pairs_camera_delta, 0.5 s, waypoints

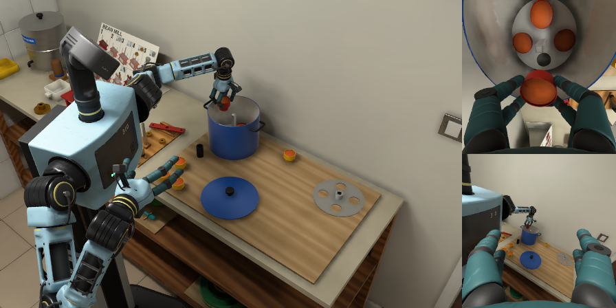R -190 33 1124, 28 -56 78, 93 -5 -36, 112, tips 19 -66 131, 19 66 131, -19 66 131, -19 -66 131. L -32 -226 1966, -3 63 77, -68 56 -48, 42, tips 19 29 131, 19 -30 131, -19 -29 131, -19 28 131. Base. Camera 1363, 0 -75 -66

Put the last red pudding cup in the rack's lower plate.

R: position x=+0 y=+0 z=+0 rotation rx=+0.1 ry=+0.0 rz=-0.1 | L: position x=+0 y=+82 z=+73 rotation rx=+0.0 ry=+0.1 rz=-0.1 grip=-15 thumb thumb_x=+0 thumb_y=-8 thumb_z=-2 index index_x=+0 index_y=+13 index_z=-3 middle middle_x=+0 middle_y=+13 middle_z=-3 ring ring_x=+0 ring_y=-12 ring_z=-3 | base forward=+0 left=+0 turn_left=+0.0
